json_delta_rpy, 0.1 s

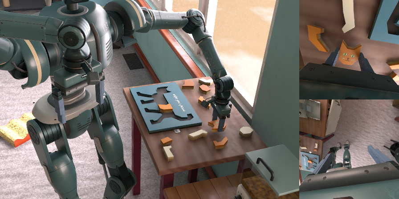R 386 -250 494, 0 0 -100, 0 -100 0, 110. L 367 470 37, -1 0 -100, -83 55 0, 58. Base. Camera 1052 -715 1070, -56 61 -56, 72 69 3

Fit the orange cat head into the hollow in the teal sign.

{"left": {"position": {"x": -6.5, "y": 1.3, "z": 8.4}, "rotation": {"roll": 0.0, "pitch": 0.0, "yaw": 3.0}, "grip": 0.48}}
